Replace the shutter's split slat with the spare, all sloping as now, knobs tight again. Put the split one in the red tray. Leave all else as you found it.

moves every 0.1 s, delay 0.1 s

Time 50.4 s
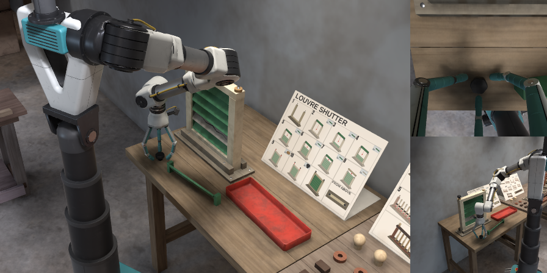C535 R458801653500600500509500400051t500468699i528516699m472516699e513679599

R499497500
R499493500
R499487500
R500480499t500502500i498499500m502499500
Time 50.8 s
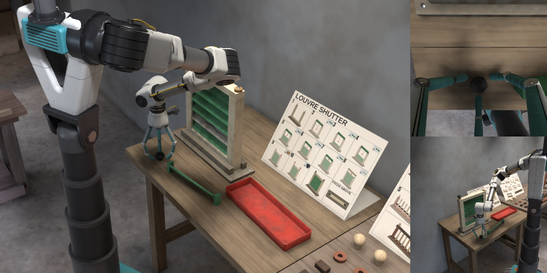C535 R458800653500600500509500400051t500468699i528516699m472516699e513679599

R504464498500501499500t500501500i497499500
R509449495500502499500t500508499i489494498m510494498
R519441490500504500500t500502500i498499500m502499500
R529440484500507500500t500506499i492495498m508495498
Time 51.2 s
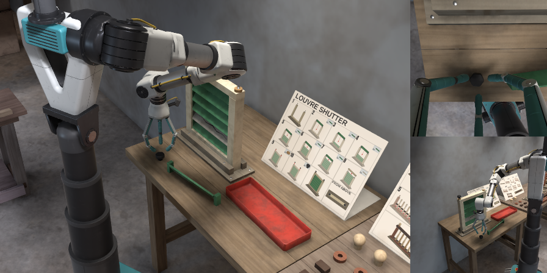C535 R460788653501600500507500400039t500473699i522513698m478513698e518674598

R536441480499508500500t500498501i504502501m497502501e538460470
R538443479499509500500e537457467
R539443479499509500500e534458464
R539444479499509500500m498501501
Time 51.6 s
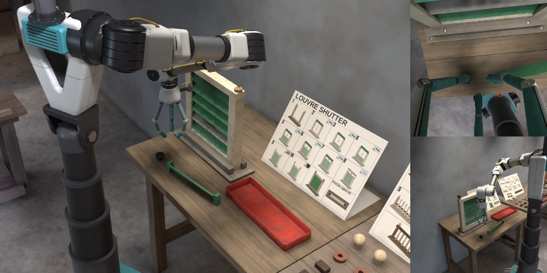C535 R472769646500600501498501400042t500472699i524514699m477514699e530661589

R540444478499509500500
R540444478499509500500
R540444478499508500500
R539444478499508499500
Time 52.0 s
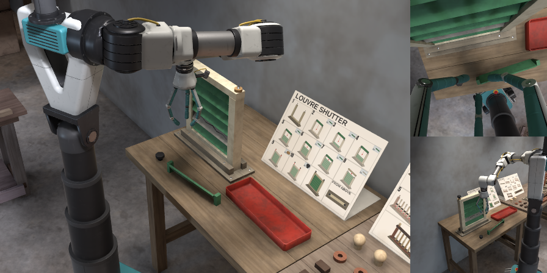C535 R486751639500600501488501401044t500472699i524514699m476514700e540648575

R539444478499508499500
R539444479499509500500
R540444479499509500500
R541444481499509500500e507472452
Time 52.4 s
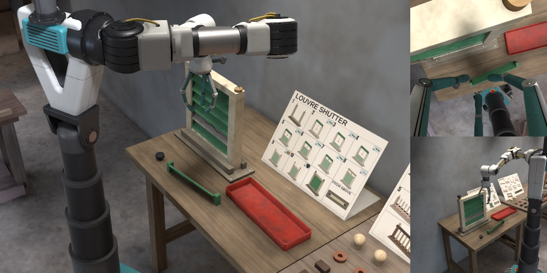C535 R500733632500600501478501402044t500472699i524514699m476514700e546638559

R544446486500509500500
R547449494500510500500
R550455505499510499500
R550462513499509499500
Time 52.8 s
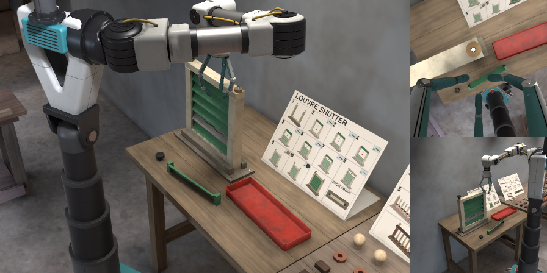C535 R515716628500600501468501405044t500472699i524514699m476514700e547630544

R542472517499507499500
R531481516500505500500
R517490510
hold
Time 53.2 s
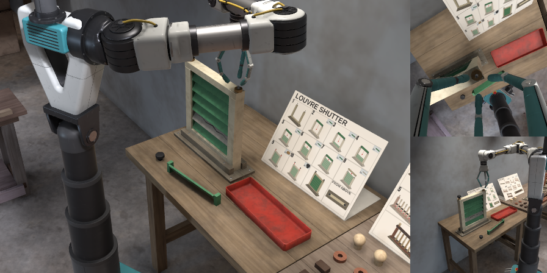C535 R529707633500600500460500408044t500472699i524514699m476514700e547626543

R501498501500501499500
hold
hold
hold
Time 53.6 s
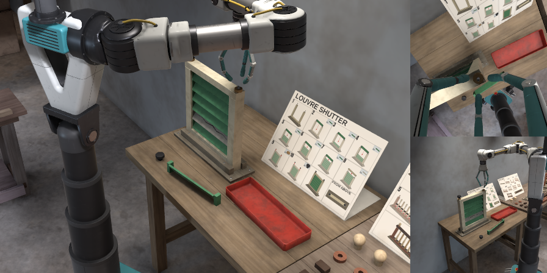C535 R530706634500600500459500409044t500472699i524514699m476514700e547626544

R498503500
R498509500
R497517500
R498522500e500506502
R498521500
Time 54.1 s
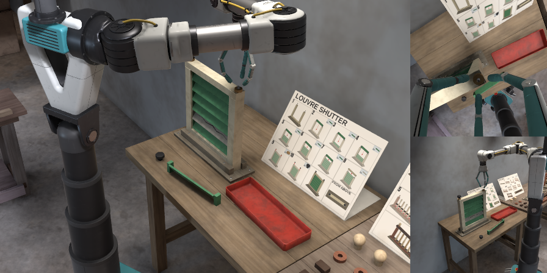C535 R530709634500600500459500409044t500472699i524514699m476514700e547627544

R498517500500500500500
R498510500
hold
hold
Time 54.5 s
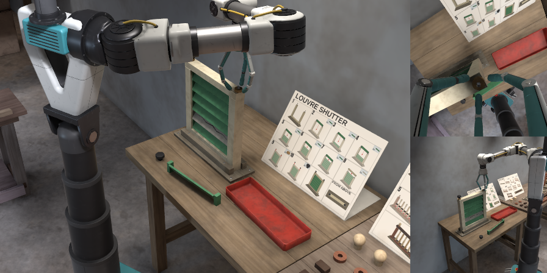C535 R530716634500600500459500409044t500472699i524514699m476514700e547629545

Rt500503500i498499500m503498500
R498499499t500508500i493496500m507496500
Rt500512500i490494500m511494500
Rt500511500i490494500m510494500
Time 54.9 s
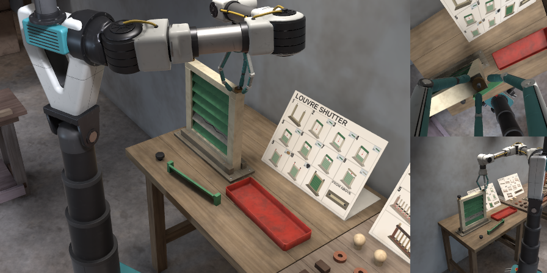C535 R530716634500600500459500409037t500475699i522513699m478512700e547629545

Rt500503499i497498499m504497499
Rt500506497i491495496m509494496
Rt500512495i485492494m516491493
Rt500513496i484491494m517491493
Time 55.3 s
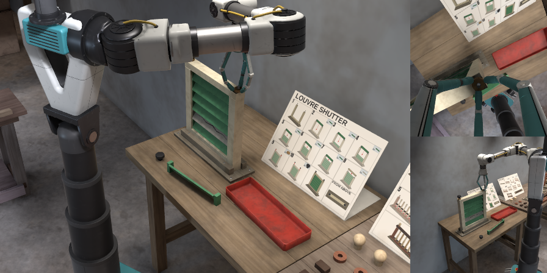C535 R530716634500600500459500409023t500482699i516509699m484509700e547629545

hold
hold
R498494500t500515495i479489492m521487491
R498490500t500516494i478488491m522486490
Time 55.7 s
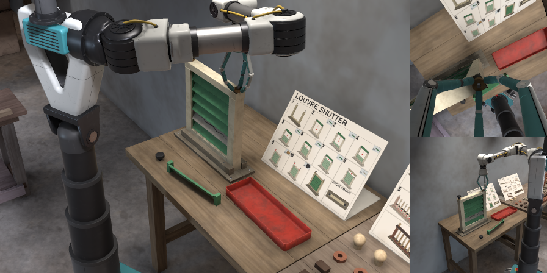C535 R530716634500600500459500409021t500484698i516508699m485509699e547629545

R498483500m523486490
R498480498i478489491
R499479489
R500485478
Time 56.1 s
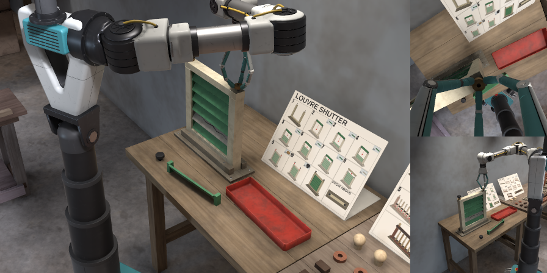C535 R530712634500600500459500409021t500484698i515508698m485509699e547628545

R501504464
R501525455
R501541449
R501548448
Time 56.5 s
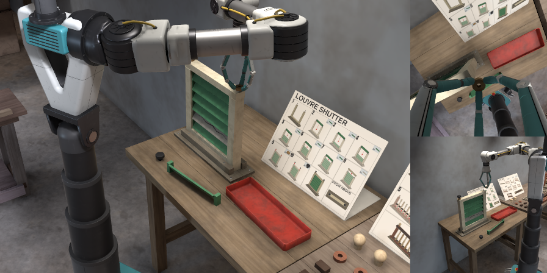C535 R530712625500600500459500409021t500484698i515508698m485509699e547629535

R499550450t500515495i477490491m523485489
R497552451
R495554453e492514461
R493556454
